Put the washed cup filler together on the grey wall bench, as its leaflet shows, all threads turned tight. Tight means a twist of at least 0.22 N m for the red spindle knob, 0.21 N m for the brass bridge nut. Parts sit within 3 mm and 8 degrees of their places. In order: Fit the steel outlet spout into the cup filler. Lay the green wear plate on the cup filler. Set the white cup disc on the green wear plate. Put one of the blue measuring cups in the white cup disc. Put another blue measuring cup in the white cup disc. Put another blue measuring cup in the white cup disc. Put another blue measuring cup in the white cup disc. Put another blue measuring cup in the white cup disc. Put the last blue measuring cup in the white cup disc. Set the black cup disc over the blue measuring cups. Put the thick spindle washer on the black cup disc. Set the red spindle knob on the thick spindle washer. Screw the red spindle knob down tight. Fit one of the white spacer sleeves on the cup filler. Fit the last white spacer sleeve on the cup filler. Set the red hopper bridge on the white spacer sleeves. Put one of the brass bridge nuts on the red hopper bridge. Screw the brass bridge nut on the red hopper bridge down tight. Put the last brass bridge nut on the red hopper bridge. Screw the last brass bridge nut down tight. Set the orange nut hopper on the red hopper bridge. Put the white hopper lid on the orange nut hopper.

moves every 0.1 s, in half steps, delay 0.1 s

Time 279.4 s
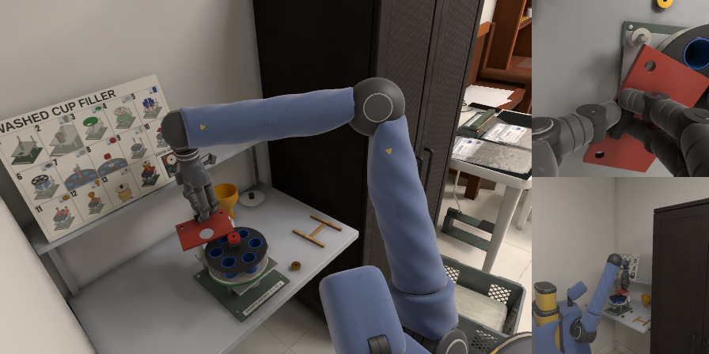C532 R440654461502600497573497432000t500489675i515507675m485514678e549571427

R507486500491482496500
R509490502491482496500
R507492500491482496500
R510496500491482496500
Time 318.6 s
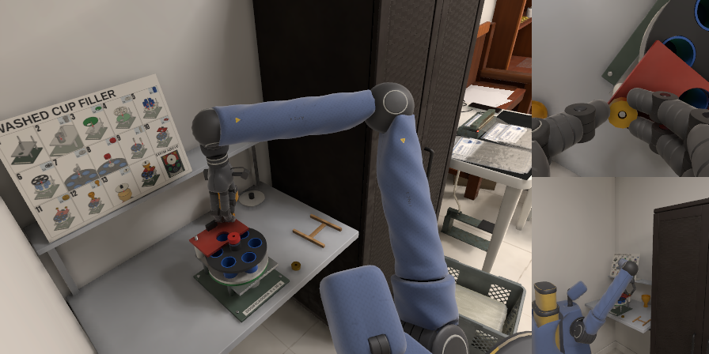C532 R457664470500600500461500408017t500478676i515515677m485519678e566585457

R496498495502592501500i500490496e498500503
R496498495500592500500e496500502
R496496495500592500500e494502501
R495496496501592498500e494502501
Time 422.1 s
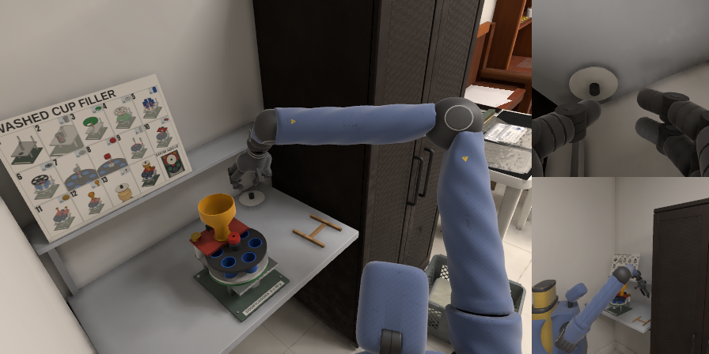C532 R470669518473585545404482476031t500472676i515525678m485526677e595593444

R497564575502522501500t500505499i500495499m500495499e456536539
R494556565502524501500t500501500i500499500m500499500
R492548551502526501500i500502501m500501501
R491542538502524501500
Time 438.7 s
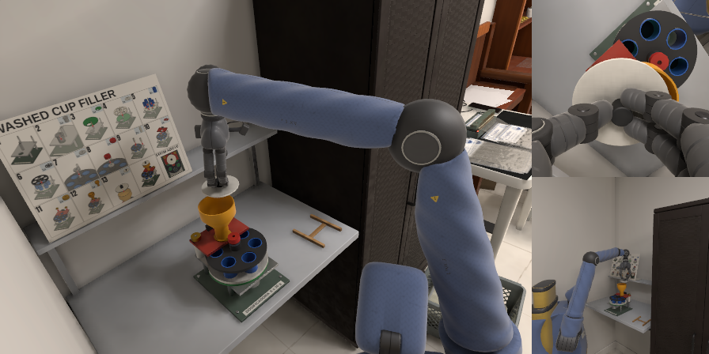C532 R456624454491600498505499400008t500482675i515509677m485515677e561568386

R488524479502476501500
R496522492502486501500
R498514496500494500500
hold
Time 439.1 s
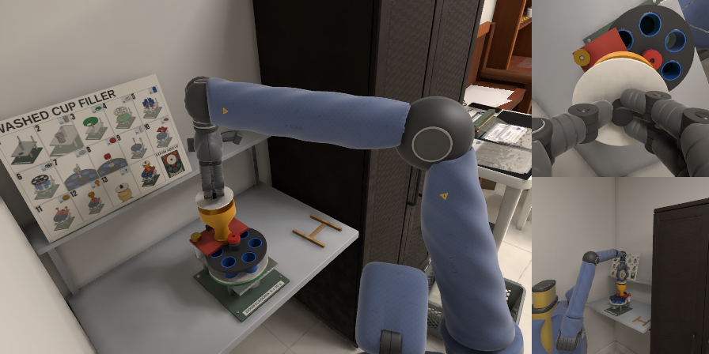C532 R454629451491600499520500402008t500482675i515509677m485515677e564568388

hold
hold
hold
hold
R500498500
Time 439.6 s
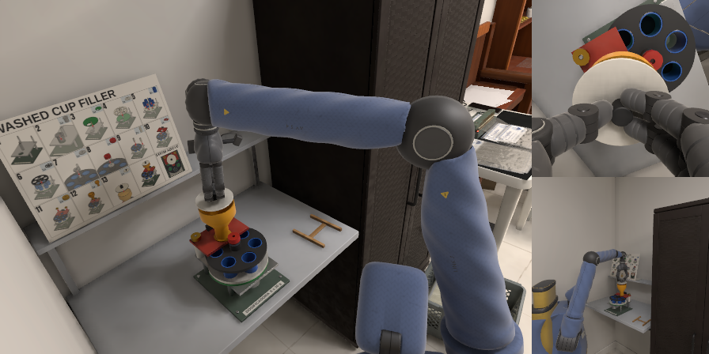C532 R454629451491600498520500402008t500482675i515509677m485515677e564568388

hold
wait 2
R500500497
R501502496497500498500
R501504496
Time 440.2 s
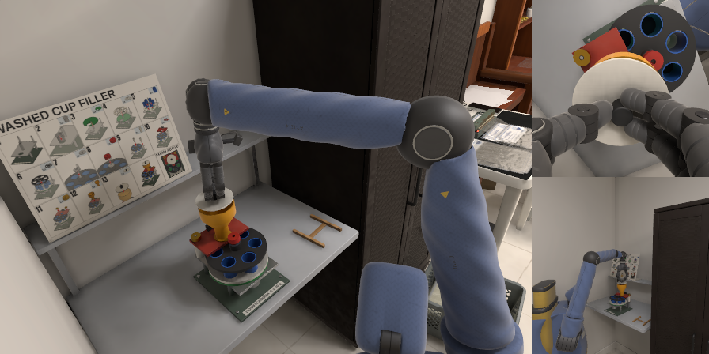C532 R454630451492600498520500402008t500482675i515509677m485515677e563568388

R500506497500500497500
R500506497
R500508497
R500510497
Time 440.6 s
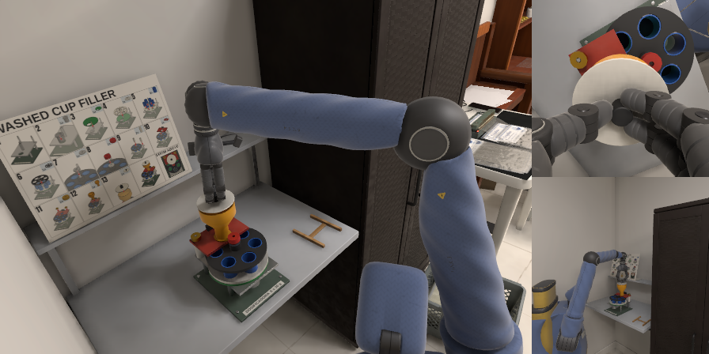C532 R454631451493600497520498402008t500482675i515509677m485515677e563568389

R500510497
R500508497
R500506497
R500498497
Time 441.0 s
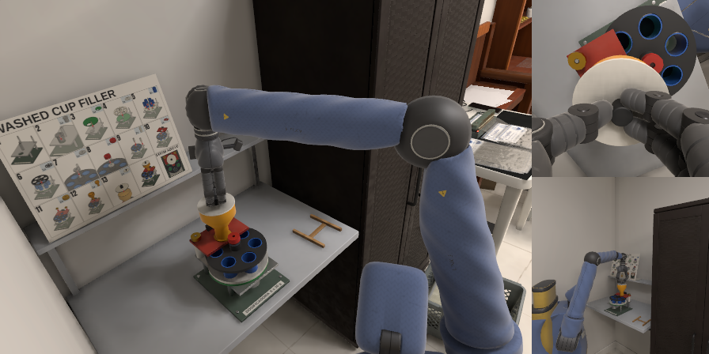C532 R455634451493600497520499402008t500482675i515509677m485514677e564568390

hold
Ri500491496m500487495
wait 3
Rt500513495
R498498499t500506498i500496498m500494498
Rt500499500i500501500m500501500
Rt500499500i500502500m500502500
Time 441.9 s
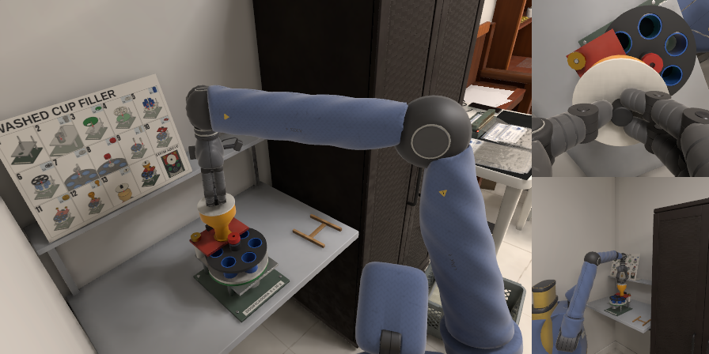C532 R454634451493600497520498402008t500481676i515510677m485515677e564568390

Rt500497500i500503500m500503500
Rt500497500i500504500m500504500
Rt500490500i500514500m500510500
Rt500482500i500523500m500516500
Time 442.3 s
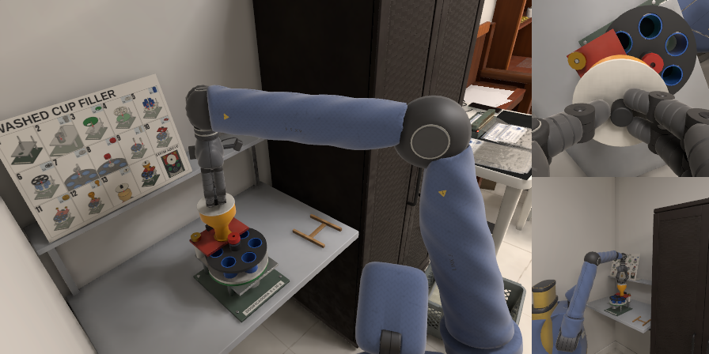C532 R454634451493600497520498402019t500477676i515515677m485520678e563568390

Rt500481500i500518501m500513500
Rt500485500i500510501m500507500
hold
R500488497t500502501
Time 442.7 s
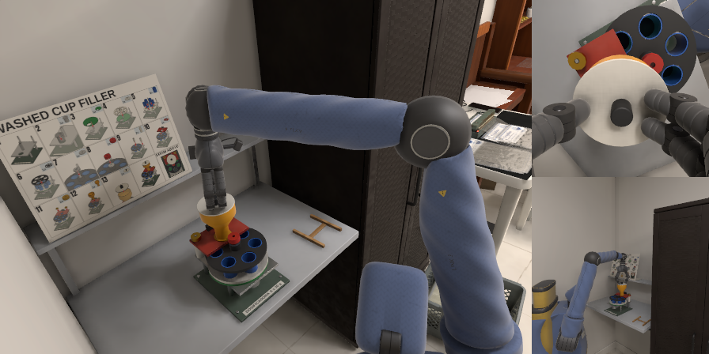C532 R454634451493600497520498402053t500457676i515532678m485532678e563568390

R501472496t500503501
R512462484t500504500
R529466467t500505500
R546476452t500505500
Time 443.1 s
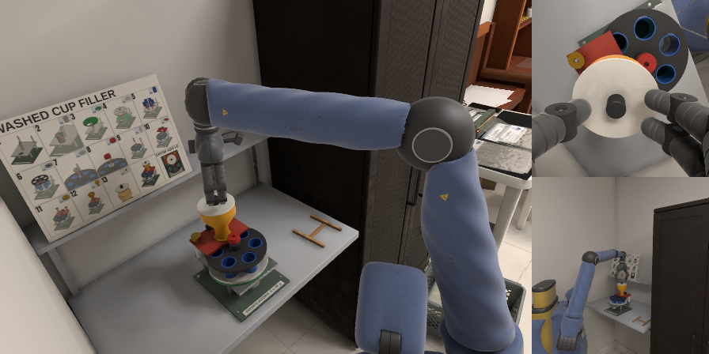C532 R458627447493600497520499402049t500461676i515532678m485532678e566566384

R559488437t500505500
R563496432t500504499i500496499m500496499
R562500434t500510497i500492498m500492498
R553500442t500500501i500501500m500501500
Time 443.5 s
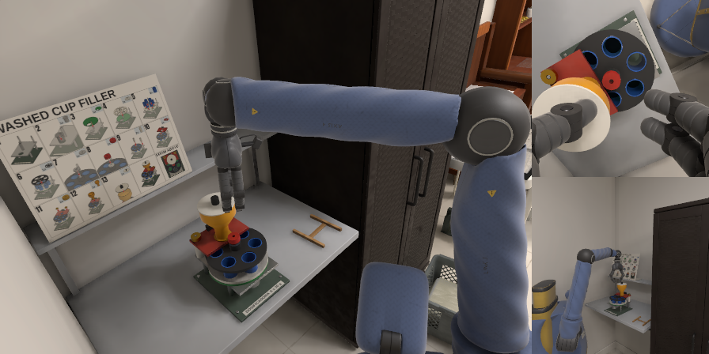C532 R471626434493600498520499402039t500468675i515529677m485529677e584563381

R544500451t500498501
R534500461
R527498467i500502501m500502501
R517496478e518500503
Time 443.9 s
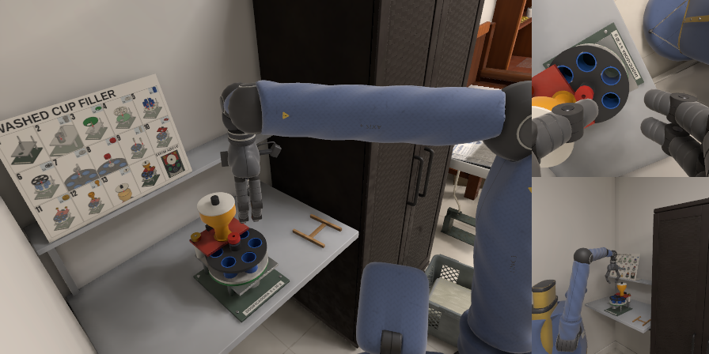C532 R480626425493600497520499402044t500467676i515533678m485532678e595562380

hold
hold
hold
R500498497
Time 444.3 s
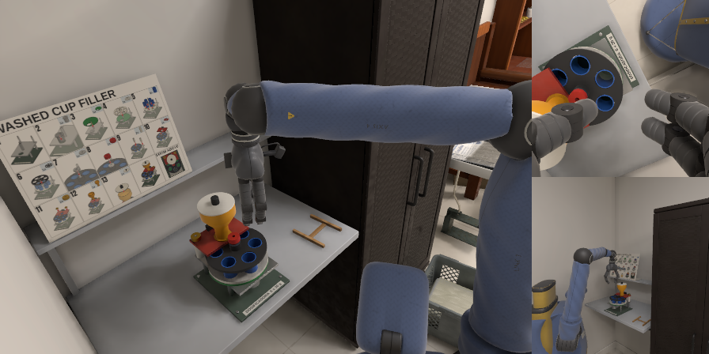C532 R481626424493600497520498402044t500466676i515533678m485533678e596562380

R500498497
hold
hold
hold
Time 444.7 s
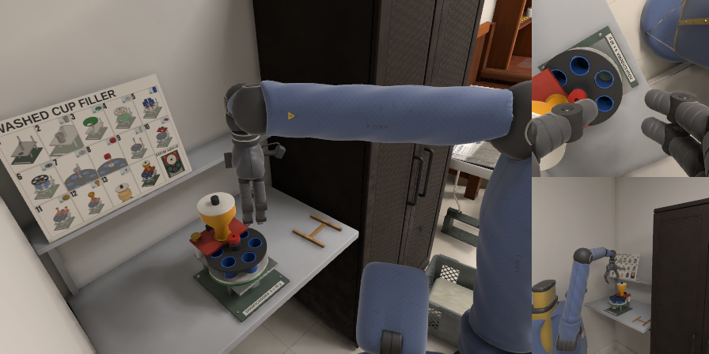C532 R481626424493600497520498402044t500466676i515533678m485533678e596562380

hold
hold
hold
hold
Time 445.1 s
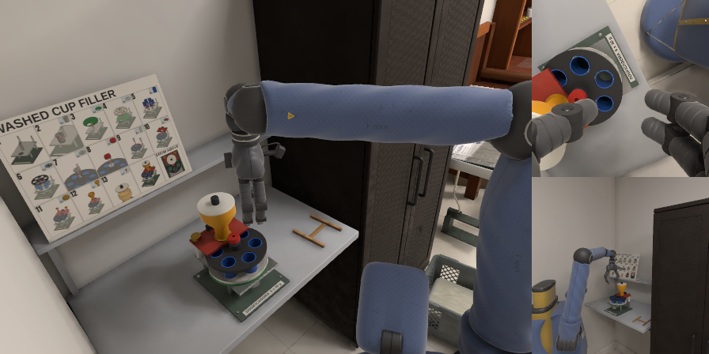C532 R481626424493600497520498402044t500466676i515533678m485533678e596562380

hold
hold
hold
hold
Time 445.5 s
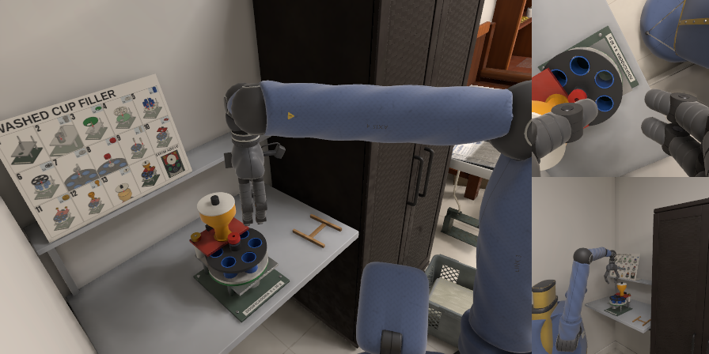C532 R481626424493600497520498402044t500466676i515533678m485533678e595562380

done
